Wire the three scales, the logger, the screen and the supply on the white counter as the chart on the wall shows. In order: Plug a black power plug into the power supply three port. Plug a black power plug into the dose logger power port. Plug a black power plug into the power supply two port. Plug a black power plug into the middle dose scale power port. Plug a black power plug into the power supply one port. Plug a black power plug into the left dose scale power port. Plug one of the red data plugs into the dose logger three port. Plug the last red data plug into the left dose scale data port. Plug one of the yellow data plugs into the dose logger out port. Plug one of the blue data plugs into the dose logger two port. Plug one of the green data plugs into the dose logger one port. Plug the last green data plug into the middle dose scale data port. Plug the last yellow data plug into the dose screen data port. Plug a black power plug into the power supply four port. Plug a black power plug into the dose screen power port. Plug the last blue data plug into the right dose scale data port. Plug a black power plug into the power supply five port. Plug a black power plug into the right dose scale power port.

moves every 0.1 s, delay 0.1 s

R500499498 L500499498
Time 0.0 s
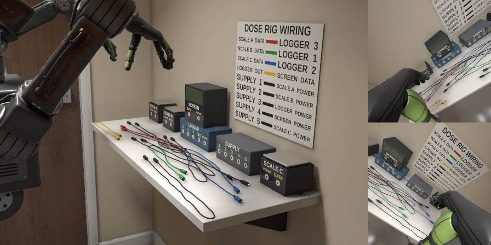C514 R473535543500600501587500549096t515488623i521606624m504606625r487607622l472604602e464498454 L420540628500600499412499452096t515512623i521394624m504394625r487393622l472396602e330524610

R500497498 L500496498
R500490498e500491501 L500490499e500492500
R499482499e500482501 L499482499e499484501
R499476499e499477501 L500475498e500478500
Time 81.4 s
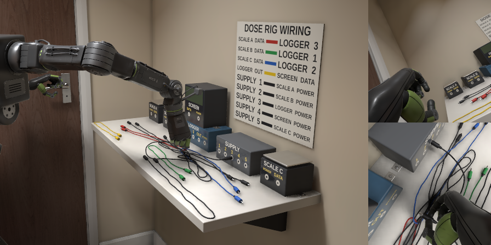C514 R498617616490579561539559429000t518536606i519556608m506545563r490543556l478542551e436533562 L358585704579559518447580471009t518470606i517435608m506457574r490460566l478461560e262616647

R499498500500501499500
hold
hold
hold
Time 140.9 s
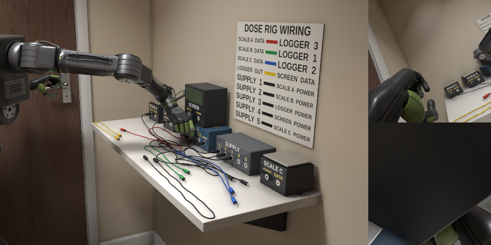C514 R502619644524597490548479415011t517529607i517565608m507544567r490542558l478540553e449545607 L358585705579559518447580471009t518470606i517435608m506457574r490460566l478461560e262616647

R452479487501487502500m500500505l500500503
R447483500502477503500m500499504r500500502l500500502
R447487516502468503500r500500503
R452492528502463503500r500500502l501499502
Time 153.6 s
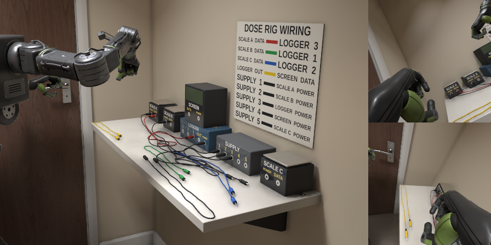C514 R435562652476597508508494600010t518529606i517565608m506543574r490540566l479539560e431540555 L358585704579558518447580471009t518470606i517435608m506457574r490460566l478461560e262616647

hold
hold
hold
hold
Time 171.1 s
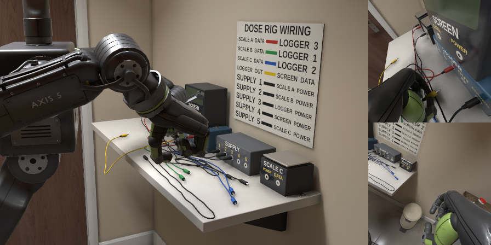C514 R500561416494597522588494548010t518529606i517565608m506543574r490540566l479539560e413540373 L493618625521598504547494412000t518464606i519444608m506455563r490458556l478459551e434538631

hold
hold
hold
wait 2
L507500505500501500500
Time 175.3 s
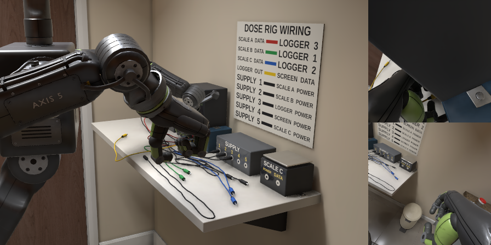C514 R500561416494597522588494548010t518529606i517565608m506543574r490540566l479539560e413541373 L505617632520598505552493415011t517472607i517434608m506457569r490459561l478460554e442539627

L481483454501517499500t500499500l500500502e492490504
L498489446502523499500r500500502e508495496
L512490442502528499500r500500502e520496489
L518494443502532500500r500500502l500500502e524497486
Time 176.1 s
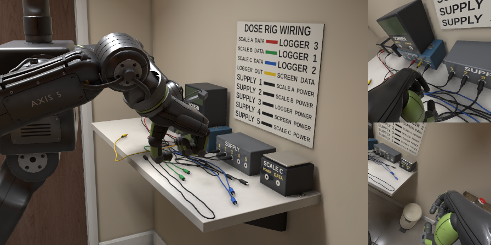C514 R500561416494597522588494548010t518529606i517565608m506543574r490540566l479539560e413540373 L508608588523597493479498402009t517471606i518435608m506457574r490459565l478460559e450533622

L527499447502536498500e520497483
L527501447502535498500e521498480
L526504447502534498500e521501478
L526505447501531498500e521503476
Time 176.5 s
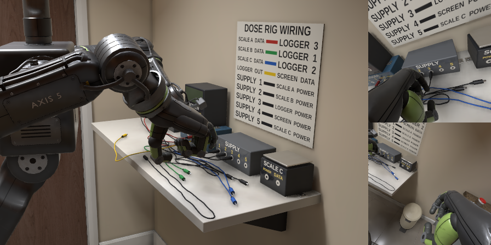C514 R500561416494597522588494548010t518529606i517565608m506543574r490540566l479539560e413540373 L520609564518597485431502427009t517471606i518435608m506457574r490460566l479461560e460532614

L524508447501527498500e522506473
L522511450501523498500e522507470
L516516464500516499500
L509519480500508500500
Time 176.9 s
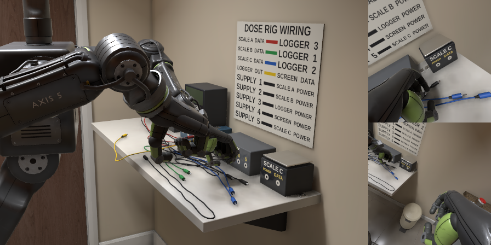C514 R500561416494597522588494548010t518529606i517565608m506543574r490540566l479539560e413540373 L531613541513597481408505462009t517471606i518435608m506457574r490460566l479461560e470534602

L504512493500503499500
hold
L499500502
hold
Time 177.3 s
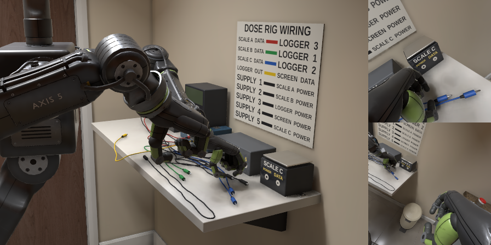C514 R500561416494597522588494548010t518529606i517565608m506543574r490540566l479539560e414541373 L534618535512597481405506469009t517471606i518435608m506457574r490460566l479461560e472538598

hold
hold
L498499501
hold
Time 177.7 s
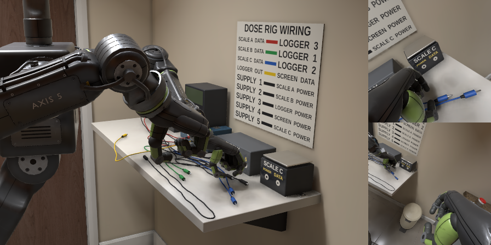C514 R500561416494597522588494548010t518529606i517565608m506543574r490540566l479539560e413541373 L534618535512597480405506469009t517471606i518435608m506457574r490460566l479461560e472538598

hold
hold
L507501493500509501500
L515505487500518501500
L512508490500514500500
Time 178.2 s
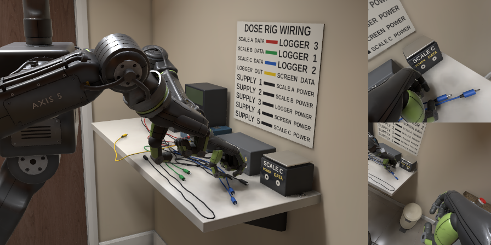C514 R500561416494597522588494548010t518529606i517565608m506543574r490540566l479539560e414541373 L534619534510597480404505474009t517471606i518435608m506457574r490460566l479461560e473538598

L503510497
L497509500e501505498
L495509501499500500500
L493507500
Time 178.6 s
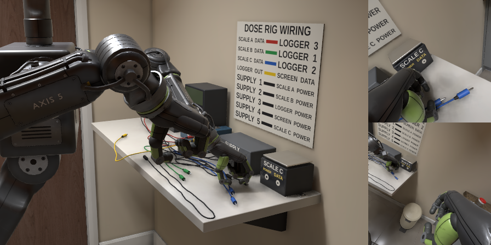C514 R500561416494597522588494548010t518529606i517565608m506543574r490540566l479539560e414541373 L538623531508597479401505486009t517471606i518435608m506457574r490460566l479461560e474540596

L492507500
L494508500
L497508501
L499505501
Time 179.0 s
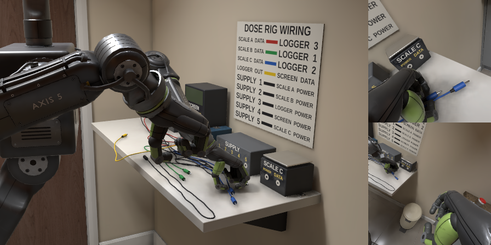C514 R500561416494597522588494548010t518529606i517565608m506543574r490540566l479539560e414541373 L535627531508597478401505486009t517471606i518435608m506457574r490460566l479461560e473543596

L499501500
hold
hold
L499498501t501495500i501505500
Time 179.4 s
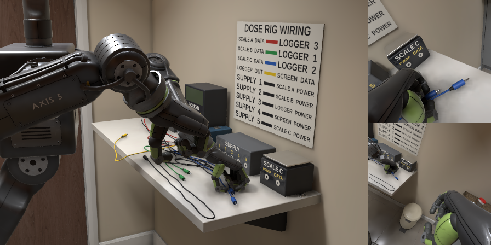C514 R500561416494597522588494548010t518529606i517565608m506543574r490540566l479539560e414541373 L535628531508597478401505486009t517470606i518435608m506457574r490460566l479461560e473544596

L499497501
Lt500496500
Li500505500
Li499500500
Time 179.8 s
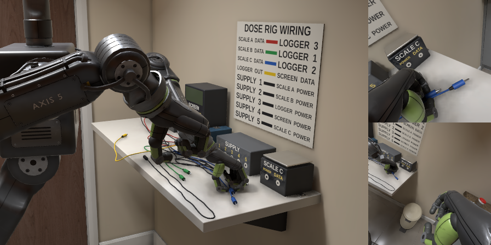C514 R500561416494597522588494548010t518529606i517565608m506543574r490540566l479539560e414541373 L535628531507597478401504486003t518467606i518439608m506457574r490460566l479461560e473544596

Lt500498500
Lt500496500
hold
Lt500496500
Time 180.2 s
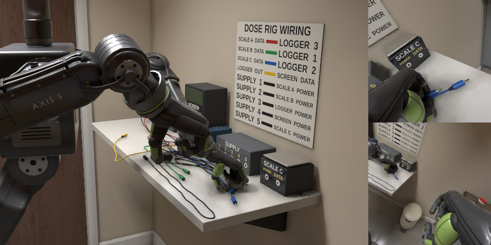C514 R500561416494597522588494548010t518529606i517565608m506543574r490540566l479539560e414541373 L535628531508597478401504486003t517466607i518439608m506457574r490460566l479461560e473544596

hold
hold
hold
hold
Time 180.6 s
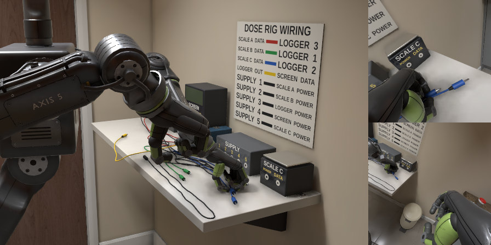C514 R500561416494597522588494548010t518529606i517565608m506543574r490540566l479539560e414541373 L535628531508597478401505486001t517464608i518438608m506457574r490460566l479461560e473544596

hold
Lt500497499
Lt501498497i501504498l500500499
Lt502489492i502512493m500500497r500499498l500499498
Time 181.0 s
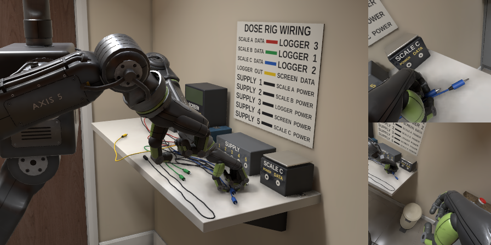C514 R500561416494597522588494548010t518529606i517565608m506543574r490540566l479539560e414541373 L535628531508597478401505486001t517464608i518438608m506457574r490460566l479461560e473544596

Lt503481485i504520487r500500497l501500497
Lt504476482i505523484m500500497r500500497l501500497
Lt504477484m500500497r500500497l501500497
Lt504479486m500500497r500500497
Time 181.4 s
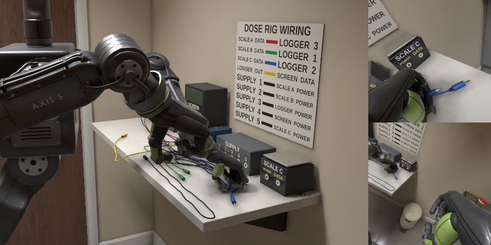C514 R500561416494597522588494548010t518529606i517565608m506543574r490540566l479539560e414541373 L535628531508597478401505486000t518461604i519440608m507457571r490460563l479461557e473544596

Lm500500497r500500497l500500498
Li505523483m500500497r500500497l500500498
Lt504478485i505524483m500500497l500500498
Lm500500497r500499497l500499498
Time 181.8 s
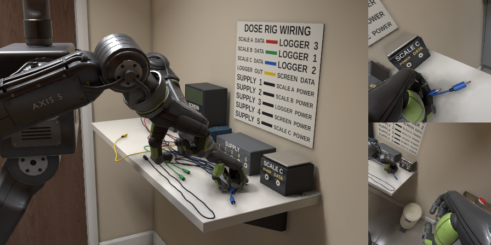C514 R500561416494597522588494548010t518529606i517565608m506543574r490540566l479539560e414541373 L535628531508597478401505486000t518461605i518440608m507457567r491460560l479461554e473544596

Lm500500497l500499498
Lt504477483i506524482m500499498
Lr499499499
Lt503481487i505520486m500500501r499500501l500500501
Lt501495497i502508494m500501506r500501504l500500503
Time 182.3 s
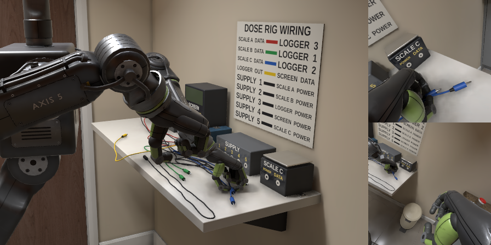C514 R500561416494597522588494548010t518529606i517565608m506543574r490540566l479539560e414541373 L535628531508597478401505486000t518461605i518441608m507456564r490459557l479460552e473544596

Lt500507502i500497499m500499508r500501508l500501507
Lt499510503i499495500m500499508
Lt499511503i499494500m500500503
Lt499507500m500500502r500500502
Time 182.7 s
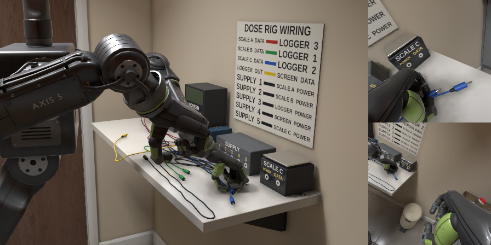C514 R500561416494597522588494548010t518529606i517565608m506543574r490540566l479539560e414541373 L535628531508597478401505486004t518466607i518438607m507456571r490460564l478461558e473544596

Lt500501499i500499500m500500502l501500501
Lm500500502
hold
hold
L499498500
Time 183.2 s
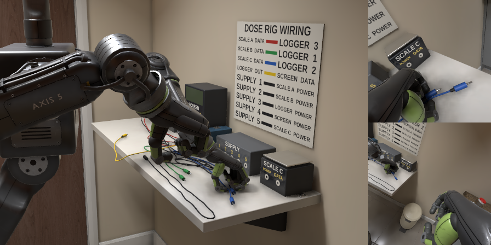C514 R500561416494597522588494548010t518529606i517565608m506543574r490540566l479539560e414541373 L535628531508597478401504486010t518471607i518435608m507456574r490460566l479461559e473544596

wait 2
L499498501
L499491501
L499482501
L499477508
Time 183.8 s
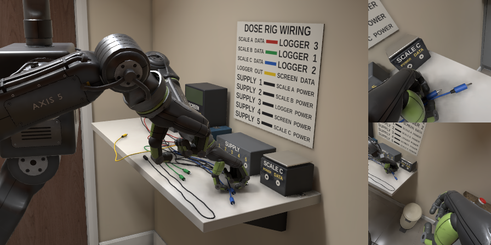C514 R500561416494597522588494548010t518529606i517565608m506543574r490540566l479539560e414541373 L535625531508597478401505486010t518471607i518435608m507456574r490460566l479461559e473543596

L498475515
L498482513e494484510
hold
L499499501
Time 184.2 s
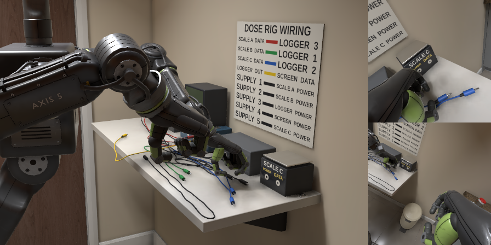C514 R500561416494597522588494548010t518529606i517565608m506543574r490540566l479539560e414541373 L535617535508597478401505486010t518471607i518435608m507456574r490460566l479461559e471536601

hold
hold
L499497493500501500500
L499494482500502499500
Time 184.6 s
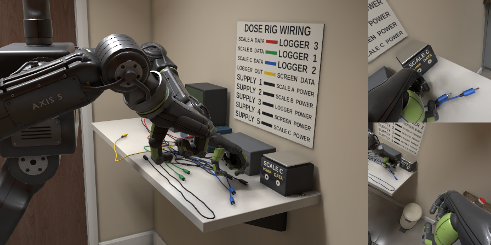C514 R500561416494597522588494548010t518529606i517565608m506543574r490540566l479539560e414541373 L535617535507597478401504486010t518471607i518435608m507456574r490460566l479461559e471536601

L499493471501504499500
L498495465501505500500e513496474
L499501471500504500500
L499509484
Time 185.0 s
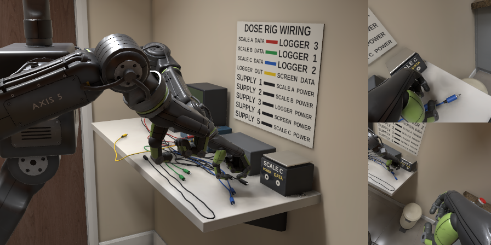C514 R500561416494597522588494548010t518529606i517565608m506543574r490540566l479539560e414541373 L535615522507597478400505492010t518471607i518435608m507456574r490460566l479461559e475535593

L499509494500501499500
hold
L498500501
hold
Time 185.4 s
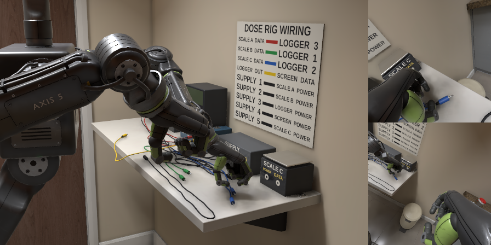C514 R500561416494597522588494548010t518529606i517565608m506543574r490540566l479539560e414541373 L535618519507597479400506494010t518471607i518435608m507456574r490460566l479461559e477538590

hold
hold
L498506495499499500500
L497514489e503518491
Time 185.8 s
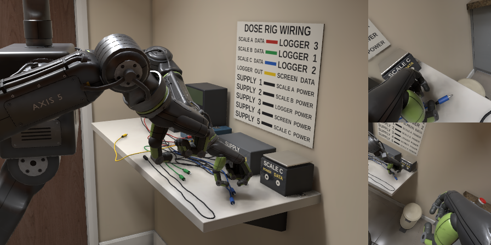C514 R500561416494597522588494548010t518529606i517565608m506543574r490540566l479539560e414541373 L535619519507597478400506493010t518471607i518435608m507456574r490460566l479461559e477538590

L497518489499499501500e502527491
L498518493
L498515497
L498509499
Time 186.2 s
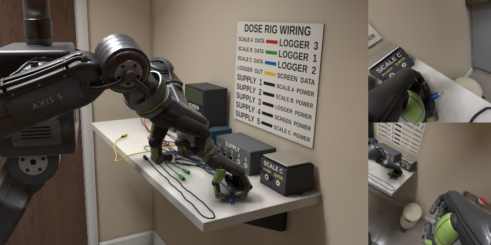C514 R500561416494597522588494548010t518529606i517565608m506543574r490540566l479539560e414541373 L534627515506597477400504492010t518471607i518435608m507456574r490460566l479461559e477547587

L499503501
L499501501
hold
L499501501
Lt500496500i501505500
L499499501
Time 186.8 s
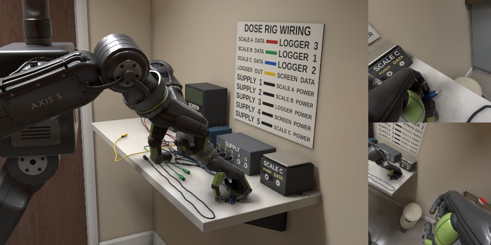C514 R500561416494597522588494548010t518529606i517565608m506543574r490540566l479539560e414541373 L534628514506597477400505492010t518471606i518435608m507456574r490460566l479461559e477549586

L499497501
Lt500498500i500505500
L499497501t500498500i500505500
Li500505500
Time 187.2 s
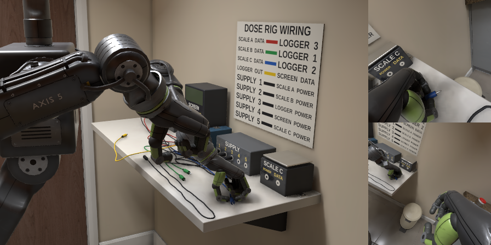C514 R500561416494597522588494548010t518529606i517565608m506543574r490540566l479539560e414541373 L534628514506597477400504492004t518467606i519440608m507456574r490460566l479461559e477549586

hold
Lt501492496i502508495m500500499r500500499l500500499
Lt502482489i504516488m500500497r500500497l500500497
Lt503476483i505522482
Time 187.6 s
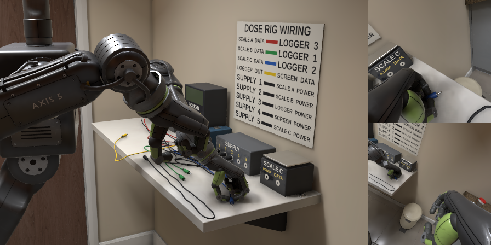C514 R500561416494597522588494548010t518529606i517565608m506543574r490540566l479539560e414541373 L534628514506597477400505492001t518466606i519444608m507456574r490460566l479461559e477549587

Lm500500497r500500497
Lt502476484i505522483m500500497r500500497l501499498
L499494501t501481488i504519487m500500497l501499498
L498480502499498500500t501485491i503516490m500500497r500500497l501499498
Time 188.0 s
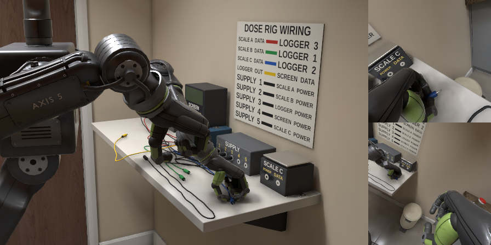C514 R500561416494597522588494548010t518529606i517565608m506543574r490540566l479539560e414541373 L534628514506597477400505492000t519465607i519444608m507456570r490460562l479461556e477549587

L495466510498496501500t500488493i502513492m500500497r500500497l500500498e498477511
L488463527496491502500m500500497l500500498e490475527
L481468544493486504500t500486491i502514490m500500497r500499497l500500498e481480541
L476479556491482505500t501484490i501517488m500500497l500499498e472490549
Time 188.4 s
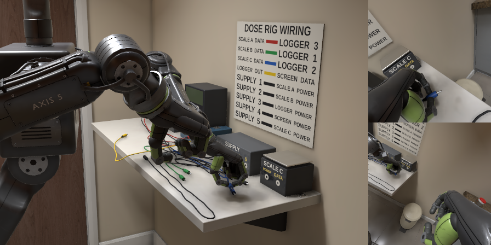C514 R500561416494597522588494548010t518529606i517565608m506543574r490540566l479539560e414541373 L532616519507597475401503485000t518465607i521444609m507456566r490460559l479460553e475541593

L474489560490479506500t502481488i502519486e466497550
L474493561489477507500t503479486i503521484m500499498r499499499e461499547
L473495560488476507500t503477484i504523482l500499499e457500544
L472497560488474508500t503476482i505524480r499498499e453501541
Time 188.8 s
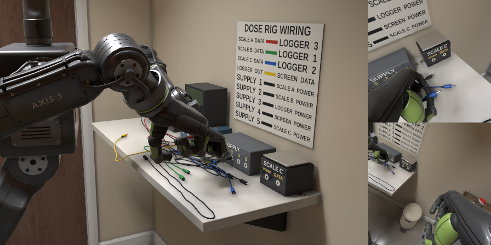C514 R500561416494597522588494548010t518529606i517565608m506543574r490540566l479539560e414541373 L521609544509593463411491456000t518464606i519444608m507456563r490459557l479459552e460538614

L471498560488473508500e450501536
L471499560487473508500e446500532
L471500560486472508500e444500527
L471501559487472508500t503476483i505523481e444500521
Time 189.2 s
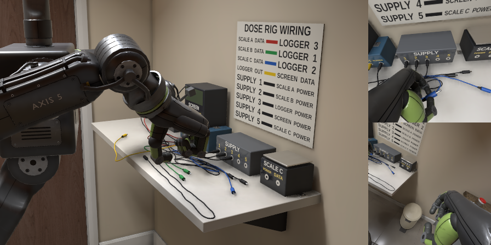C514 R500561416494597522588494548010t518529606i517565608m506543574r490540566l479539560e414541373 L509608569516586451437471428000t518464606i519444609m507455563r490458556l478458551e437539630

L471501558487472508500t503477484i505523482e444501516
L471501559487472508500t503476483i506523481e445500512
L472502559487473508500t502480486i505520484m500500499r500499499
L474504559488475508500t501484490i504517488m500499498r500499498l500499499
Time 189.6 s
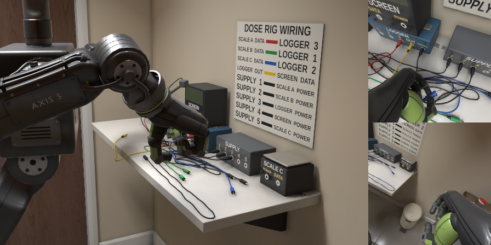C514 R500561416494597522588494548010t518529606i517565608m506543574r490540566l479539560e414541373 L496608594530577444475449417000t519464606i519444609m507455563r490457556l478458551e412539637

L475506560489476508500t500489493i503513491
L476507560490477507500r500499499
L479508559490479506500m500500501l500501500
L481510559491481505500
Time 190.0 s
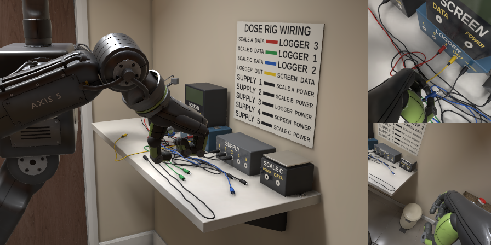C514 R499561416494597522588494548010t518529606i517565608m506543574r490540566l479539560e414541373 L485610619543571444511435425001t518465606i519444609m507454561r490457554l478457550e394540637

L487512554493485505500t501487493i503513492r500500501l501501501
L498515540496490503500
L508515525499495502500
L507509511500498501500t501485492i503515491m500501501
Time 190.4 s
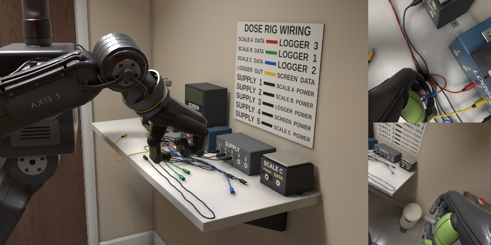C514 R499561416495597522588494548010t518529606i517565608m506543574r490540566l479539560e414541373 L480616642552567447531428438001t518465606i519445609m507454562r490456555l478458550e392540636

hold
hold
hold
hold
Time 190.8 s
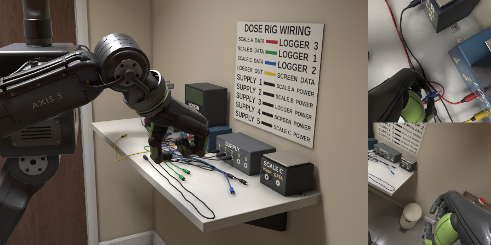C514 R500561416494597522588494548010t518529606i517565608m506543574r490540566l479539560e414541373 L482618645552568448533428439000t518465607i519445609m507455563r490456556l478458551e395541637

hold
L501500499
hold
hold
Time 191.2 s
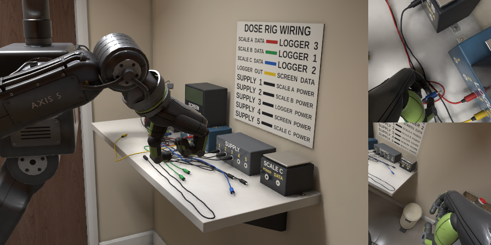C514 R499561416494597522588494548010t518529606i517565608m506543574r490540566l479539560e414541373 L482618645552568448533428439000t518465607i519445609m507455563r490456556l478458551e395541637

hold
hold
L509499504t501486492
L518500508t501486493i502514491
L523500510
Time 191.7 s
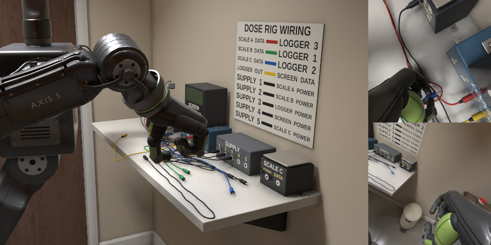C514 R499561416494597522588494548010t518529606i517565608m506543574r490540566l479539560e414541373 L484618646552568448533428439000t518465607i519445609m507455563r490456556l478458551e397541637

Re500500499 L522501511e526498500
L516504508
L510506505
L503505502
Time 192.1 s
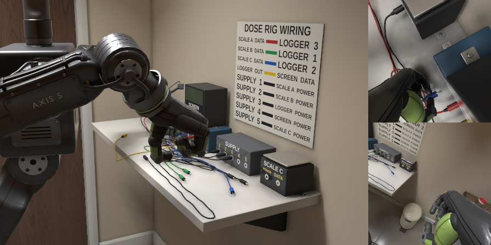C514 R500561416494597522588494548010t518529606i517565608m506543574r490540566l479539560e414541373 L492620650552568448533428439000t518465607i520445609m507455563r490456556l478458551e407540637

hold
hold
hold
hold
hold
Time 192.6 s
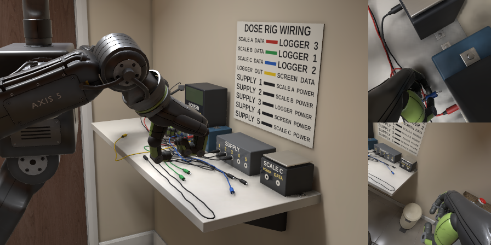C514 R500561416494597522588494548010t518529606i517565608m506543574r490540566l479539560e414541373 L493621650552568448533428439000t518465607i520445609m507455563r490456556l478458551e409541637

hold
L502499502498502504500
L505498503496504507500
L507498503497503506500
L506499503
